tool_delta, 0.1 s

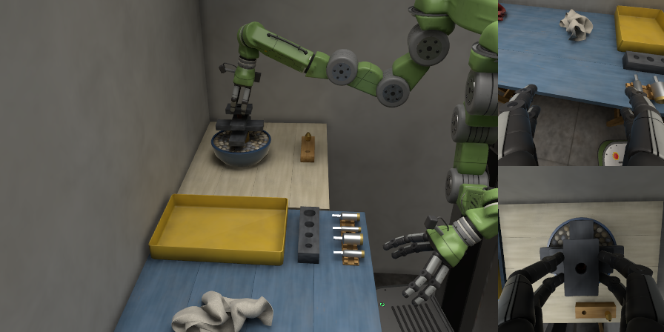R -61 653 1545, -21 98 2, 12 0 99, 48, tips 18 -31 146, 18 32 146, -18 32 146, -18 -32 146. L 312 755 805, -76 65 -2, -3 -1 100, 126, tips 18 74 147, 18 -74 147, -18 -74 147, -18 74 147. Base. Camera 856, -2 50 87, 100 4 0

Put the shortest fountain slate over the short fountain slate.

R499500502500500500485t500520494i500470490m500470490r500528491 L500500500500500500500 B500500500
